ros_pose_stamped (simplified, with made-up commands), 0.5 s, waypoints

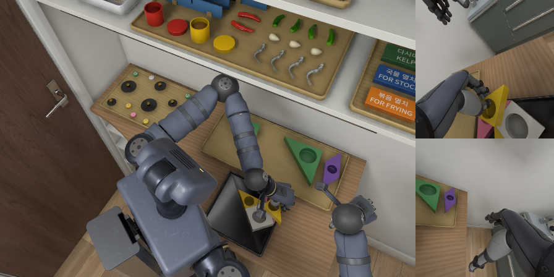R 491 -260 1077, 0 0 -100, 100 0 0, 96, tips 15 -12 123, 21 106 124, 4 106 125, -13 107 122, -28 104 102. L 389 -104 933, 0 0 -100, -78 62 0, 0, tips 15 -38 124, 23 -53 125, 6 -53 125, -10 -42 56, -22 -41 51. Base. Camera 1 -294 2043, 26 44 -86, 84 -55 -3
right_pose: {position: {x: 0.4915, y: -0.2603, z: 1.0768}, orientation: {x: -0.707, y: -0.707, z: 0.000, w: 0.000}}
right_gripper: {position: 0.0960}
right_thumb: {thumb_x: 0.0150, thumb_y: -0.0121, thumb_z: 0.1231}
right_index: {index_x: 0.0211, index_y: 0.1057, index_z: 0.1242}
right_middle: {middle_x: 0.0040, middle_y: 0.1063, middle_z: 0.1253}
right_ring: {ring_x: -0.0125, ring_y: 0.1067, ring_z: 0.1216}
right_little: {little_x: -0.0281, little_y: 0.1044, little_z: 0.1022}
left_pose: {position: {x: 0.3894, y: -0.1039, z: 0.9326}, orientation: {x: -0.433, y: 0.901, z: 0.000, w: 0.001}}
left_gripper: {position: 0.0000}
left_thumb: {thumb_x: 0.0149, thumb_y: -0.0380, thumb_z: 0.1238}
left_index: {index_x: 0.0234, index_y: -0.0530, index_z: 0.1254}
left_middle: {middle_x: 0.0064, middle_y: -0.0527, middle_z: 0.1251}
left_ring: {ring_x: -0.0097, ring_y: -0.0424, ring_z: 0.0563}
left_little: {little_x: -0.0218, little_y: -0.0413, little_z: 0.0513}
base: {forward: 0.0000, left: 0.0000, turn_left: 0.000}

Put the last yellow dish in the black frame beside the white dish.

right_pose: {position: {x: 0.4914, y: -0.2600, z: 1.0770}, orientation: {x: -0.707, y: -0.707, z: 0.000, w: 0.000}}
right_thumb: {thumb_x: 0.0149, thumb_y: -0.0120, thumb_z: 0.1231}
left_pose: {position: {x: 0.3017, y: -0.1552, z: 0.9067}, orientation: {x: -0.244, y: 0.970, z: -0.002, w: 0.001}}
left_thumb: {thumb_x: 0.0162, thumb_y: -0.0520, thumb_z: 0.1189}
left_index: {index_x: 0.0225, index_y: -0.0455, index_z: 0.1225}
left_middle: {middle_x: 0.0060, middle_y: -0.0463, middle_z: 0.1221}
left_ring: {ring_x: -0.0099, ring_y: -0.0418, ring_z: 0.0564}
left_little: {little_x: -0.0214, little_y: -0.0414, little_z: 0.0512}
base: {forward: -0.0002, left: 0.0000, turn_left: 0.000}
